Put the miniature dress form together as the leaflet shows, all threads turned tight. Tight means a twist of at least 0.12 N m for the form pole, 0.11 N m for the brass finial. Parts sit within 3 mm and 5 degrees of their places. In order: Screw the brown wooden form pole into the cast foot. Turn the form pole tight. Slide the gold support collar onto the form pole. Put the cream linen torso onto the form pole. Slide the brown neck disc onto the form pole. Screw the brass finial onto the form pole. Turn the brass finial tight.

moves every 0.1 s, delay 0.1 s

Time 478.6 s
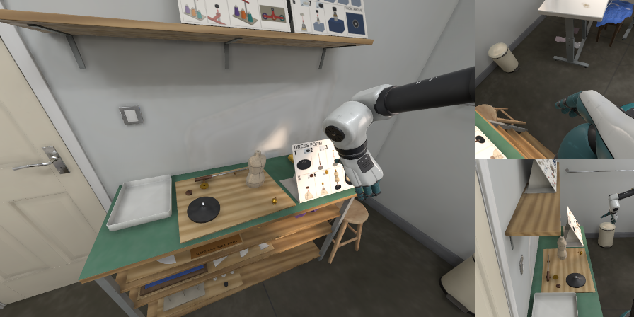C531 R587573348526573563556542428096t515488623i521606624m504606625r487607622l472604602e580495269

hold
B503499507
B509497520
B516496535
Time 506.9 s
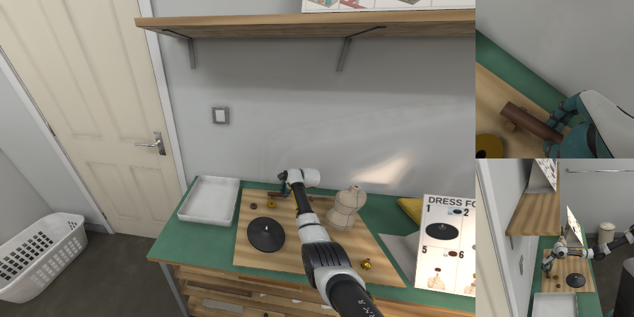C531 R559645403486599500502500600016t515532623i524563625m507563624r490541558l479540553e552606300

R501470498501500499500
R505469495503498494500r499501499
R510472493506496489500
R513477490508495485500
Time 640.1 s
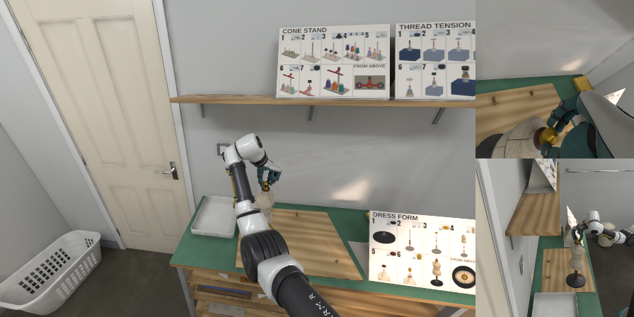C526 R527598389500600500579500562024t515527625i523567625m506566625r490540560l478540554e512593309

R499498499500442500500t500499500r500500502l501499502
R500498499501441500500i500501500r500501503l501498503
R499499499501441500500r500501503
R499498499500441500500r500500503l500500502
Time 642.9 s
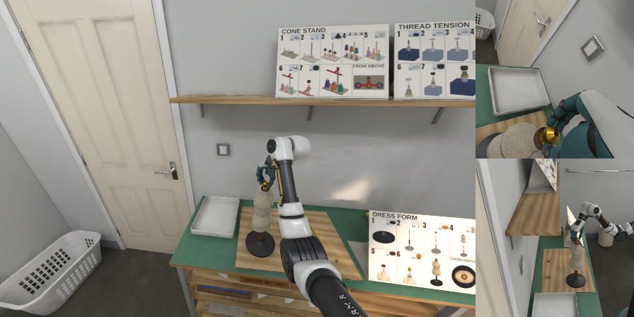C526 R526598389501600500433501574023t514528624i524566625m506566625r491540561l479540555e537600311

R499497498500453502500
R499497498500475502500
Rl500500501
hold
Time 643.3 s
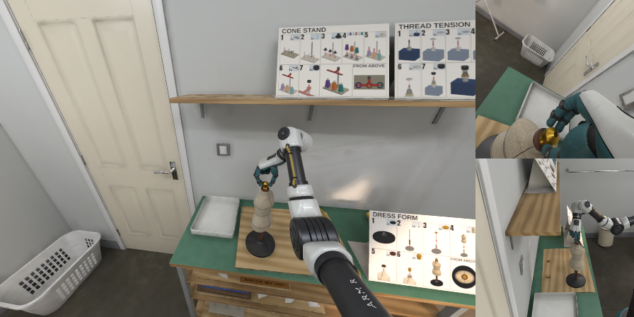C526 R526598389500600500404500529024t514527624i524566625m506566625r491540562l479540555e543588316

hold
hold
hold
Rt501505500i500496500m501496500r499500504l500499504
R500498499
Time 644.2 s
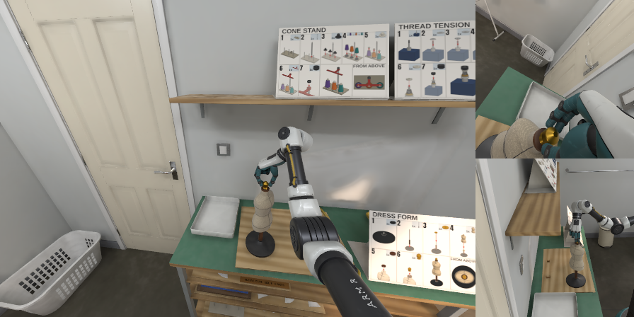C526 R527598389500600500405500532021t515528625i524564626m506564625r490540566l478539560e543588316

R499498498501525500500t503525491i498489496m500489495
R499498499501526500500t504523492r500500497l501500497
R499498499500526500500i498488496m500488495r500500497l501500497
R499498499500525500500
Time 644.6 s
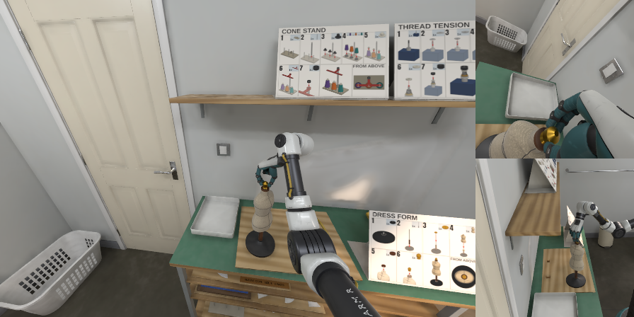C526 R527598389500600500422500563017t513531624i524563625m506564625r490540563l479539556e542596313

R499498499500525500500r500500497l500500498
R499498499500526499500i498489497r500501497l500500498
R499498499500526499500
R499498499501525499500t506522492r500501497l500501498
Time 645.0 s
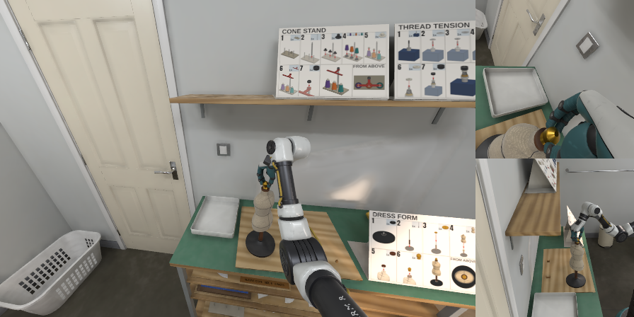C526 R527598389500600500450500586017t512531624i524562625m507564625r490540559l479539554e537601310

R500498499501516500500
hold
Rt508523492r500501499l500501499
Rt507517495i498493498m499491497
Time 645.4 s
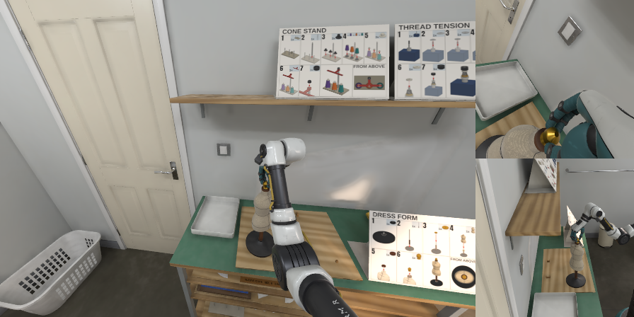C526 R527598389500600501467499594017t512531624i524562625m507564625r490541557l478540552e532603309

Rt502506499i499498499m500497499
Rt500499500i500501500m500501500r500499500l500499501
Rt500497500i500503500m500503500
Rt500497500i500503500m500503500
hold
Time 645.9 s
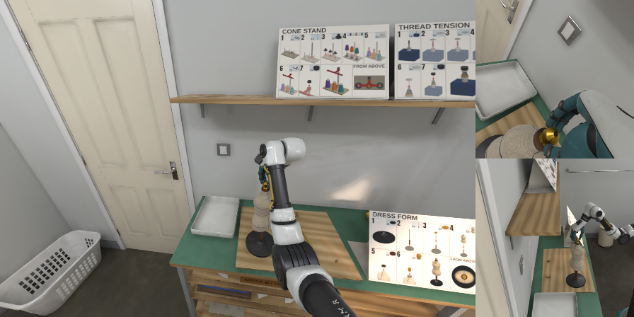C526 R527598389500600501467499594022t512528624i524565625m506566625r490540557l478540552e532603309

Rm501500500
Rm500499500
Rt503506500i500496500m500495500r500500509l501499507
hold
Rt503505500i500495500m500495500
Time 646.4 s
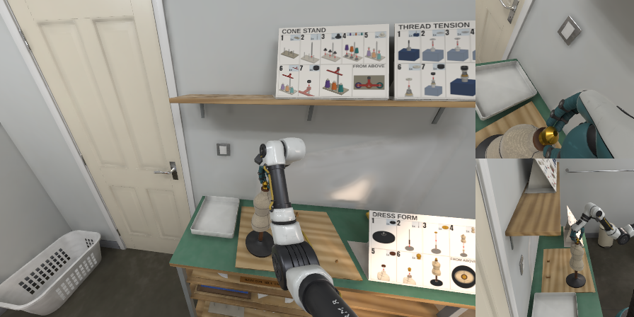C526 R527598389500600501467499594023t512528624i524566625m507566625r490540558l478539553e532603309

Rt502504499i499498499m500498499
Rt503513496i498494498m499495497r500500499l500501499
Rt503522492i498490496m499491495r500500497l501500497
Rt503524491i498488496m499489495
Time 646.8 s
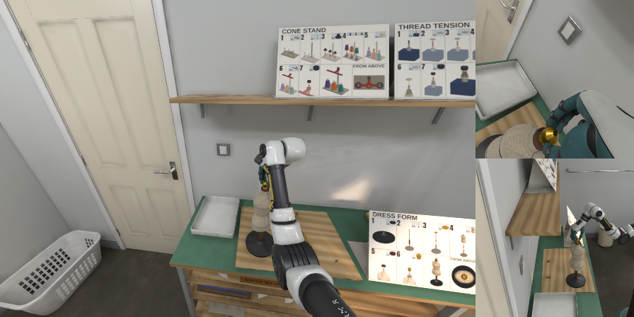C526 R527598389500600500467499594018t514531624i524564625m506563625r490540565l479539559e532603309

Rm500490496r500500497l501500497
R498498499500502500500i498488496r500500497
R498498499500510500500l500500498
R498498499500520500500r500500497l500500498
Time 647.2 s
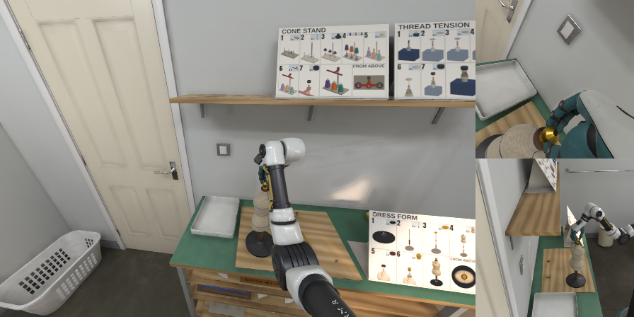C526 R527598389500600500469500595017t513532624i524564625m507563624r491540561l479539555e532603309

R498498498500525499500
R499498499500526499500t506523492r500501497l500501498
R500498499500527500500
R500497499500527500500t510522492m499488495l500501498
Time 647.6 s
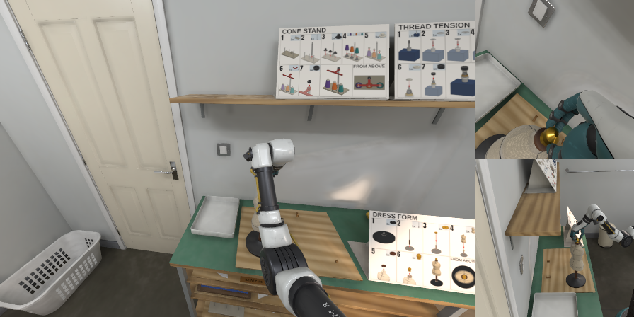C526 R527598389500600500503500600016t508532623i524562625m507564625r491541558l479540553e525604307

R500497498500527499500t511522492i498491497r499501498
R500497498500524499500
R499497498500516499500t512523492r499501499l500501499
hold
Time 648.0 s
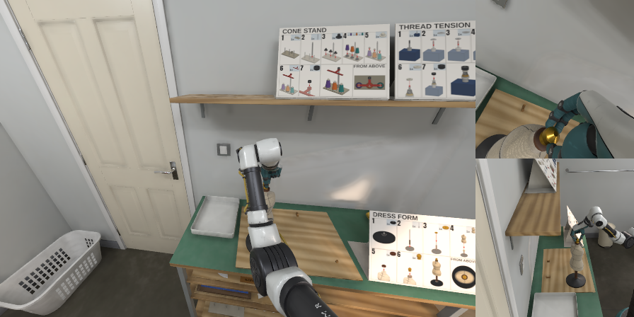C526 R527598389500600500537500593016t509532623i525562625m507563625r490542556l479541551e518602306

hold
Rt508517495i498492498m499492497r500501500
Rt503506499i499497499m500497499
Rt500499500i500501500m500501500r500499500
Rt500497500i500503500m500503500r500499500
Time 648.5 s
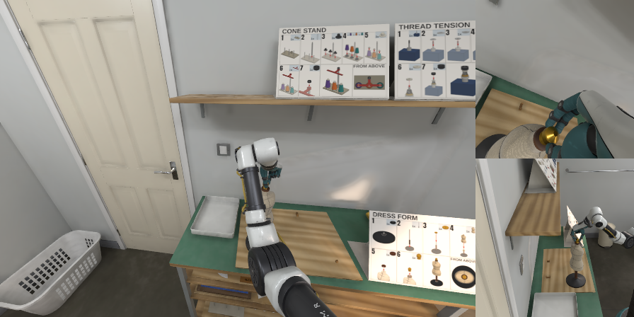C526 R527598389500600500540500592017t510532624i525563625m506563625r490542556l478541551e517602306

Rt500495500i500505500m500505500
Rt503493500i499507500m500507500r500500503l500499504
R499499499t504495500i499505500m500504500r500499504l500499503
Rt504497500i499502500r500499508l501498506
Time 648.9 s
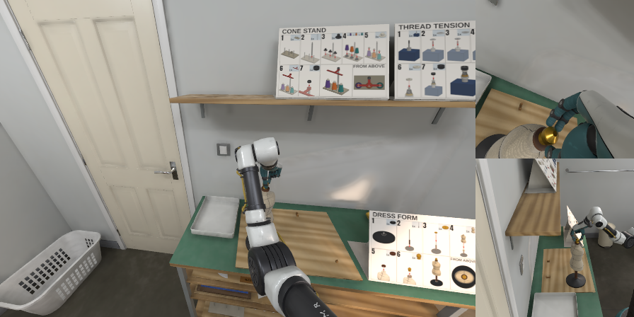C526 R527598389501600500540500592027t510526624i525568625m507568625r490541557l478541551e517601306

Rt503499500l500499503
Rl500500503
Rr500500502l500500502
hold
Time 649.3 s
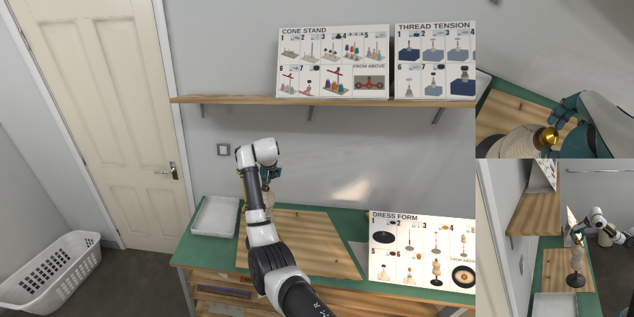C526 R527598389501600500540500592032t514524624i524570625m507570625r490540565l478540557e517601306

Rr500500501l501500502
Rr500500501
hold
hold
R499498498
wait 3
R499494499i500501500
R499489499t501497500i500503500m500503500
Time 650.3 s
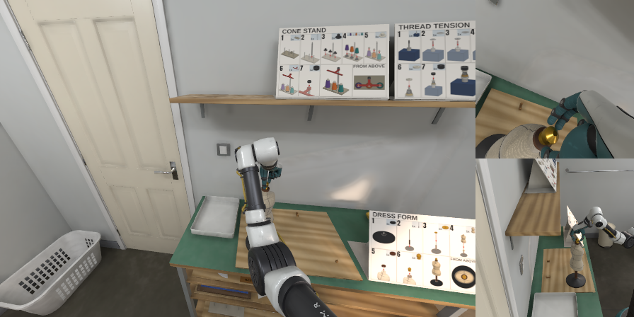C526 R527598389501600500540500592032t514524624i524570625m507570625r490540566l479540559e517601306

R499481498
R499476496501500500500t500496500i500503500m500504500
R500474489504500501500
R501477480507500501500
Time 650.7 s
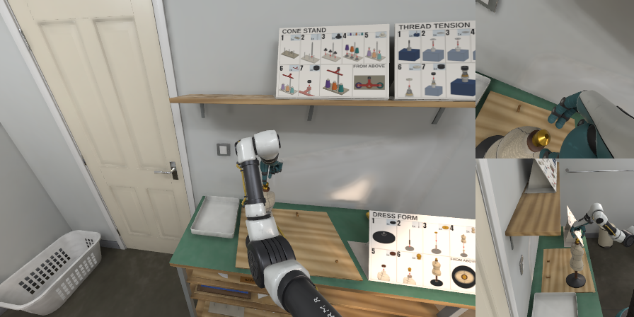C526 R527591388500600501540499592038t515520624i524573625m507574625r490540566l479540559e517598308

R501484472509500501500l500499500
R501489471510500501500
R500493476508500501500
R500495485505500500500
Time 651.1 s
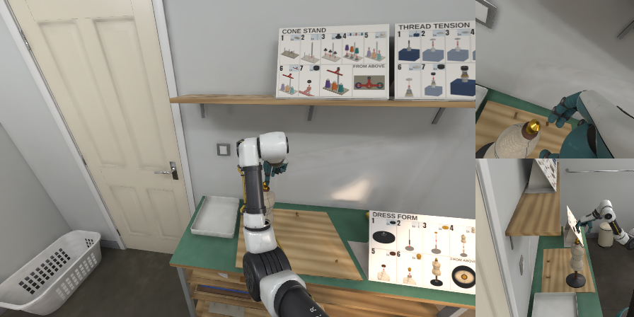C526 R528585378499599514540487591040t515519624i524574625m507575625r490540566l479539559e514603304

R500497493
R500498497
hold
hold
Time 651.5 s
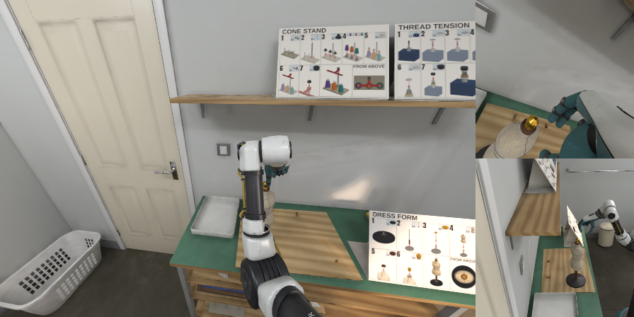C526 R528584376499599517540485590040t515519624i524574625m507575625r490540566l479539559e512605302

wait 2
R498500503500496500500
R498502509499492499500
R498504515498485498500
R497505519497479498500
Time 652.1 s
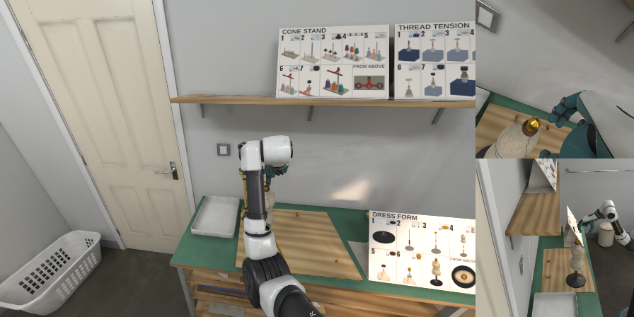C526 R528585378498599516535485593040t515519624i524574625m507575625r490540566l479539559e514605303

R497504517495475497500
R496502513495474497500
R496501510495473497500
R497502508495473497500
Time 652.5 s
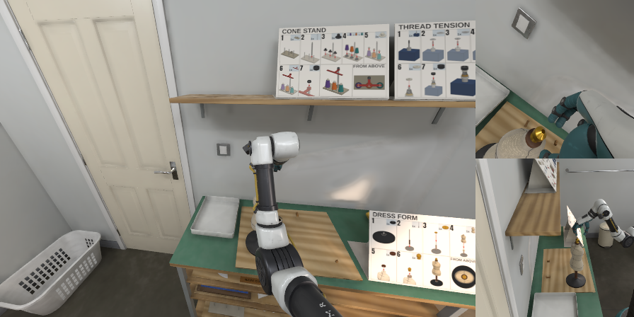C526 R527587385498600509503491600040t515519624i524574625m507575625r490540566l479539559e522602307

R498502507496474497500
R499502506497475498500
R499500504498481500500
R500500502498488501500
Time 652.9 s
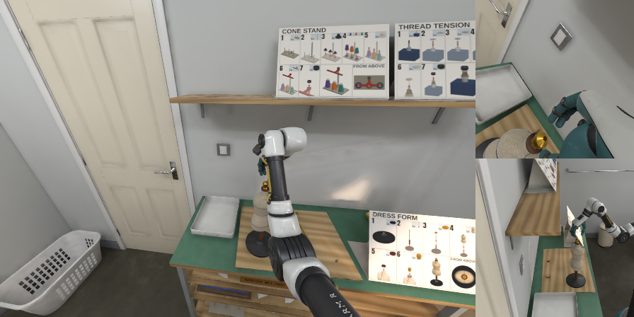C526 R526589388501600502466498594040t515519624i524574625m507575625r490540566l479539559e531598312

R499499500499494500500
hold
hold
hold
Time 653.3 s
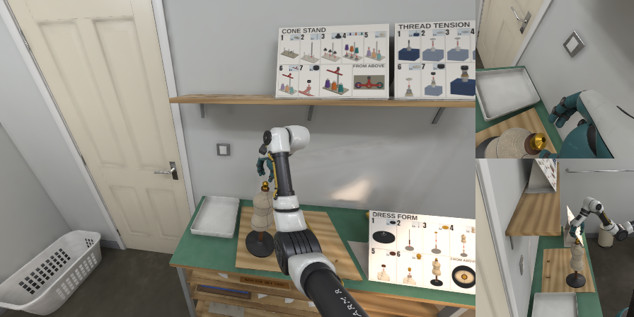C526 R526589389500600500455500589040t515519624i524574625m507575625r490540566l479539559e533596313

hold
R500503499
R500507498i500501500
R499511498t501506500i500498500m500498500r500500499
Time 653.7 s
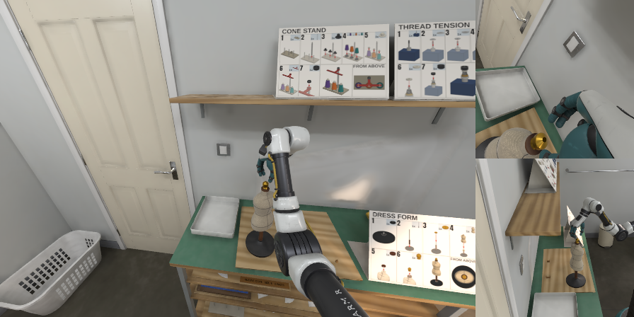C526 R526591389500600500455500589040t515519624i524574625m507575625r490540566l479539559e534596312

R499512498t500504500i500496500m500496500r500501500
R499511498t500504500i500498500m500498500r500500499
R499509498t501510498i499495499m499495499r500500497l500501498
R499507499t500500501i499500500m499500500r500499500l500501500
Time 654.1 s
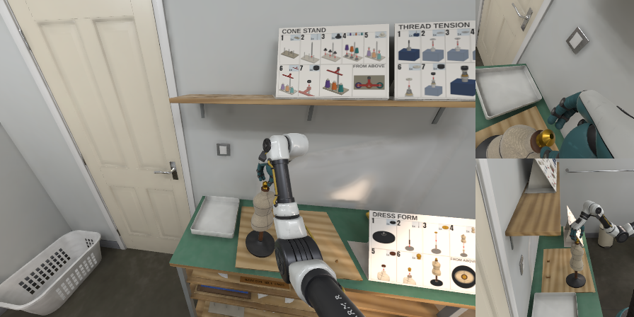C526 R526596389500600500455500589033t515524624i524571625m507572625r490540566l479539559e534600311

R499506499t500507499i499496500m500496499r500500499l500500499
Rt501513497i500493499m500493498r500501498l501500498
R499500498t502521493i499488497m500489497r500500497
Rt502517495i500492498m500492498r500500497l501501497
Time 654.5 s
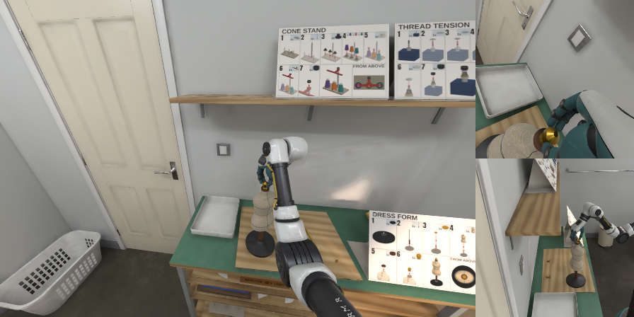C526 R527598389500600500455500589020t516530623i523565624m506566623r490541563l479539557e534602310

Rt499493502i501504502m500504503r500500502l500500502
Rt499492502i501505502m500505503r500500502
Rt500503500i500500501m500500501r500500503
Rt501518495i499491498m500492497r500500499l500500499
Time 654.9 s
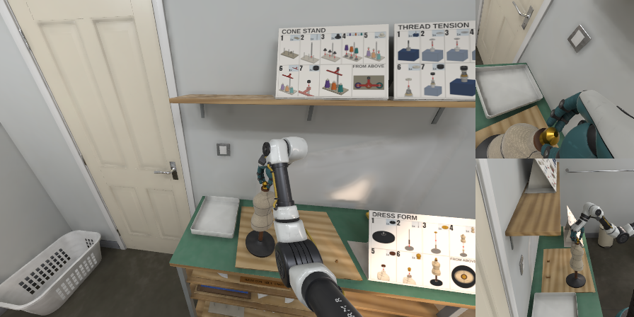C526 R526598389500600500455500589027t515526625i524568626m506568626r490540564l479539558e534602310

Rt503526491i498487496m500487495r500500497l501500497
hold
Rt502523492i499491497m499490496r500500497l501501498
Rr500500497l500501498
Rl500500498
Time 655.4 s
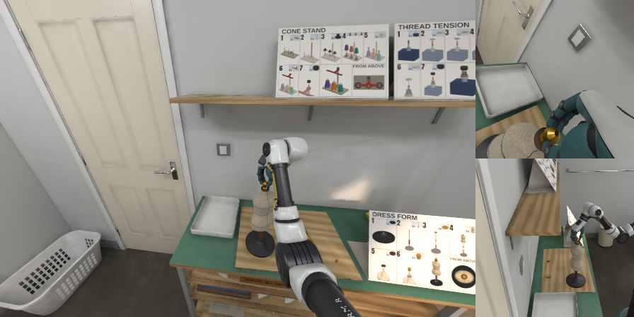C526 R526599389500600500455500589018t515531624i523564625m506564624r490540561l479540555e534602310

Rr500501497l500500498
R499498500500505501500
R499498500500515501500l500501498
R499498499500523500500r499501498
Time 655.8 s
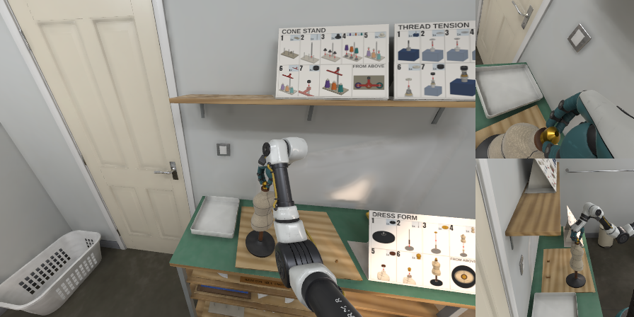C526 R526599389500600500457500590017t515531624i524563625m505563624r490541558l479540553e534602310

R499498499500526499500
R499497500500527499500
R499497500500527500500t507522492r500502499l500501499
R500497499501527500500
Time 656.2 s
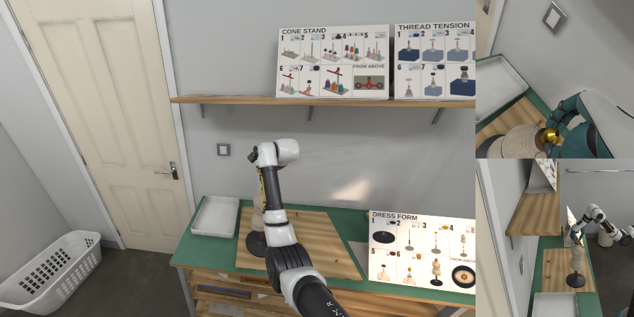C526 R526599389499600500485500599017t511531623i524562624m505564624r490542556l478541552e527604308

R500497499501527499500t511522492m500489496
R500497499500527499500
R499497499500527500500t513522492
R499497499500521499500
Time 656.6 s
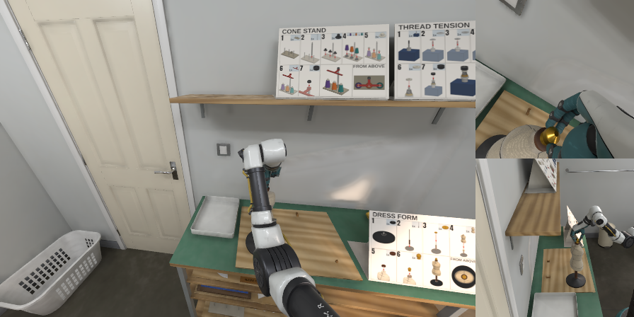C526 R527599389499600500527500596016t509532623i525562624m506563624r490543556l478542551e519603306

R499497499500511499500
Rt514522492i497490497m500492497
hold
Rt507512497i498495499m500497499
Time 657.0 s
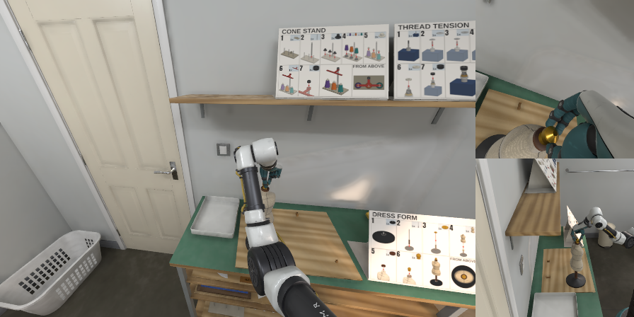C526 R527599389500600500544500590015t509532623i525563625m506561624r490543556l478542551e516601306

Rt499500500i501500500m500501500
Rt500498500i501502500m500502500
Rt500497500i501503500m500503500
hold
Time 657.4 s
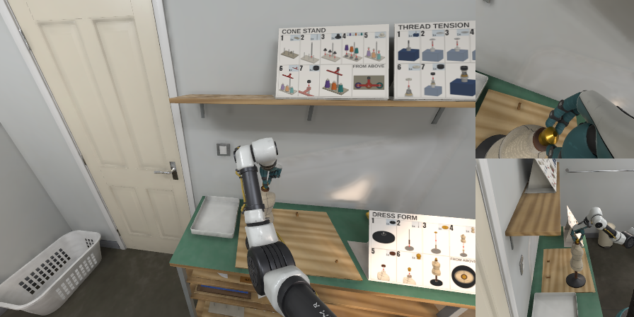C526 R527598389500600500544500590019t508530623i525564625m506563624r490543556l478542551e516601306

Ri499500500
Rt507500501i499496500m500502501r500497510l501497509
hold
Rt505500501i499496500r500498509
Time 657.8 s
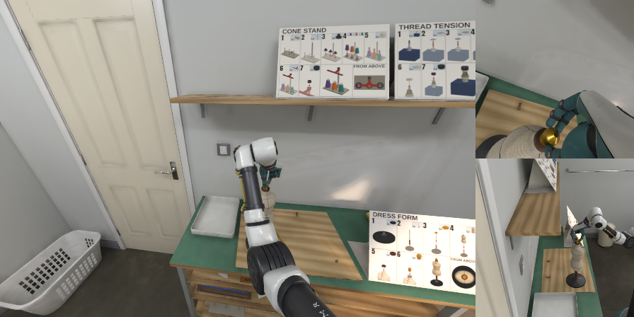C526 R527598389500600500544500590022t512528624i524564625m506565625r490541560l479540555e516601306

Ri499500500
Rt501508498i499498499m500497499r499500500l500501500
Rt501512497i499496499m500495499r500500497l501500497
hold
Rt501511497i499494499m500496499r500500497l501500497
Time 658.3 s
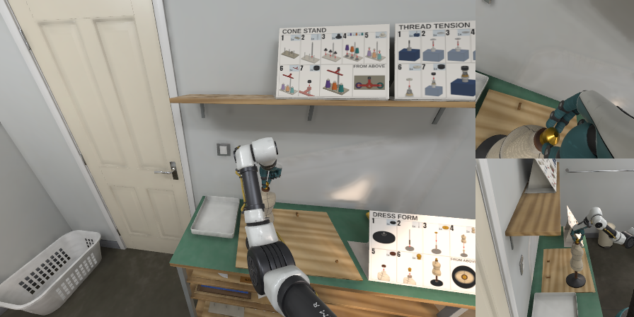C526 R527598389500600500544500590019t515530624i524563625m506564624r490540565l479539559e516601306

R499498499500506500500t501513496i499493498m500495498r500500497l501500497
R499498499500516500500t502515495i499492497m500494497
R499498498500523500500r500500497l500500498
R499498498500526500500t503516496i499492498m500493498r500501497l500500498
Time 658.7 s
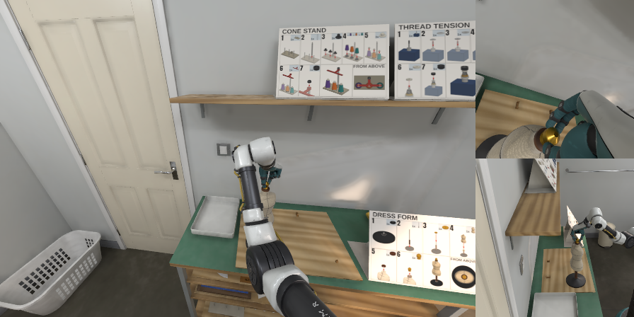C526 R527598389500600500549500587018t514530624i524562625m506564625r490540561l479539555e515600307

R500498498500527500500t505518495i498491498m500492498l500500498
R500498498500527500500t507520494i498490497m500490497r500501497l500501498
R500498498500526500500t510523492i497490496m499489495
R500498498500526500500r500501498l500501499
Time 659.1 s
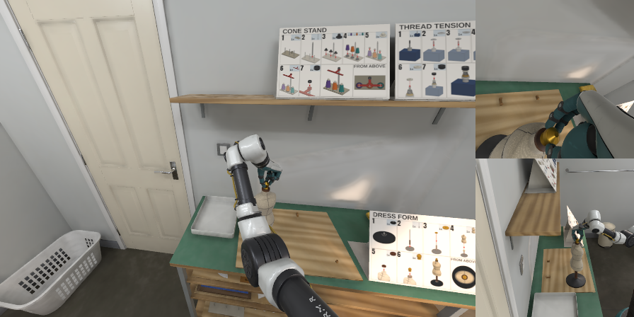C526 R527598389499600500580500560017t509531624i524561625m507564625r490541558l479539553e513595308

R500498498500521500500t512523492m499489495l500501499
R500498497t513523492r500501499
R500498497500504500500
Rt515523492r499501499l500501500
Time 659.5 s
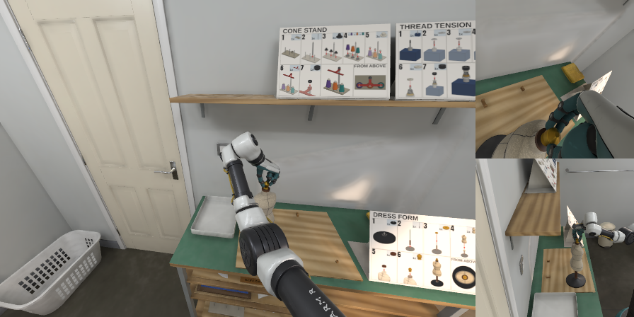C526 R527598389499600501593500536016t508532623i524560624m506564625r490542556l478541551e512589310

Rt508512497i499495498m500494498r500501500
R500498497t499500500i500499500m500499500r500499500l500499500
Rt500498500i500502500m500502500r500499500l500499500
Rt500496500i500504500m500504500
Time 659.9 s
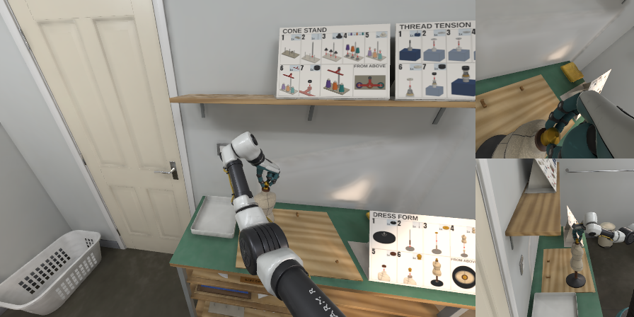C526 R527598389499600501594500535017t508531623i525561625m506565625r490542556l478541551e512589310

Rt502494500i500507500m500507500r500499502l501500502
Rt505494500i499507500m500504500r500499504l501499505
Rl500500504
Rt504499500r500500506l500499502
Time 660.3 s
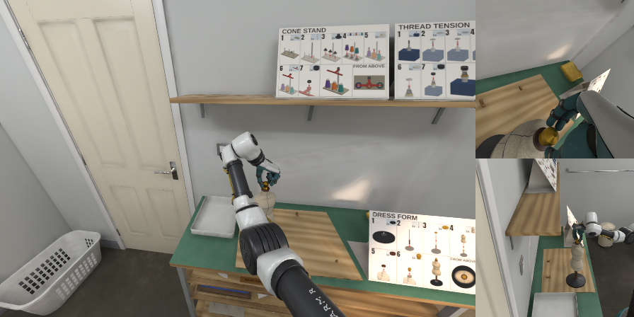C526 R527598389499600501594500535029t510525624i525568625m506570625r490541558l478540553e512589310

Rt503500501l500500502
Rr500500504l500500503
hold
Rr500500502
